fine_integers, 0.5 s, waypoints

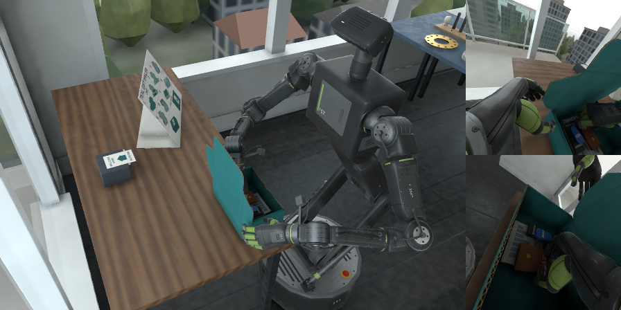R 434 -10 18, 2 2 -100, 28 96 2, 11, tips 17 28 104, 18 64 106, 6 43 73, -10 40 65, -21 39 58. L 486 195 142, -2 -81 -58, -100 2 0, 60, tips 15 -9 125, 21 -85 126, 4 -83 125, -12 -85 121, -27 -87 109. Base. Camera 921 853 1134, -34 -66 -66, -90 43 3
43350,-1042,1755,4360,30956,357,1068,1690,2819,10407,1783,6434,10577,626,4340,7259,-984,4032,6474,-2144,3923,5848,48569,19475,14172,16336,-16601,8366,5985,1532,-909,12458,2103,-8459,12565,374,-8328,12514,-1219,-8523,12136,-2743,-8670,10914,0,0,0

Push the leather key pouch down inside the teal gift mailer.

43195,-1169,625,4299,31035,196,995,1706,2918,10525,1801,6449,10726,625,4342,6788,-981,4066,6050,-2057,4040,5534,44551,17315,14339,16513,-16468,8403,5996,1529,-920,12459,2051,-8411,12565,366,-8444,12527,-1224,-8535,12157,-2762,-8717,10876,13,41,-1
